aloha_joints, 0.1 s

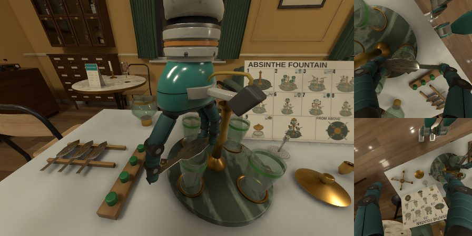R joints 107 83 -50 112 122 -115 -26, 350 -266 459, 0 0 -100, 0 100 0, 126, tips 0 -75 146, 12 74 147, -12 74 147. L joints 98 52 -89 127 -95 74 -109, 335 89 144, 0 0 -100, -91 42 0, 116, tips 0 68 146, 12 -64 147, -12 -65 147. Torso joints 466. Base. Head 25 30. Camera 189 38 300, 79 37 -50, 42 -91 0
[1.711, 0.907, -1.557, 2.215, -1.665, 1.288, -1.898, 0.92, 0.000, 0.068, 0.146, 0.012, -0.064, 0.147, -0.012, -0.065, 0.147, 1.866, 1.453, -0.866, 1.954, 2.132, -2.013, -0.458, 1.00, 0.000, -0.075, 0.146, 0.012, 0.074, 0.147, -0.012, 0.074, 0.147, 0.466, 0.000, 0.000, 0.000, 0.436, 0.523]

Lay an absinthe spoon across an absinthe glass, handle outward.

[1.700, 0.893, -1.568, 2.203, -1.678, 1.288, -1.897, 0.80, 0.000, 0.060, 0.148, 0.012, -0.058, 0.148, -0.012, -0.059, 0.148, 1.865, 1.453, -0.866, 1.953, 2.131, -2.012, -0.459, 1.00, 0.000, -0.075, 0.146, 0.012, 0.074, 0.147, -0.012, 0.074, 0.147, 0.466, 0.000, 0.000, 0.000, 0.436, 0.523]
